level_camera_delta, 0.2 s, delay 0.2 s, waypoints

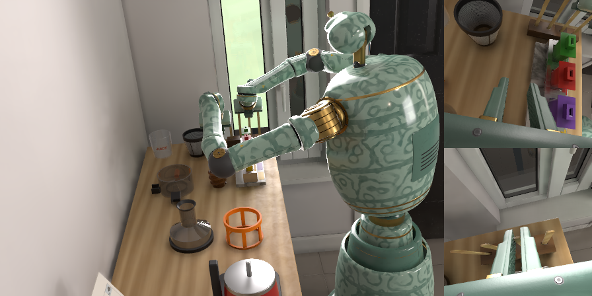R 17 905 2031, 0 73 69, 100 0 0, 9. L -106 864 1812, 2 79 62, 100 0 -3, 27. Base. Camera 1040, -5 46 89, 99 10 0

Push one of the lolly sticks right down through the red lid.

R500465498499500500499 L500500499 B500500500
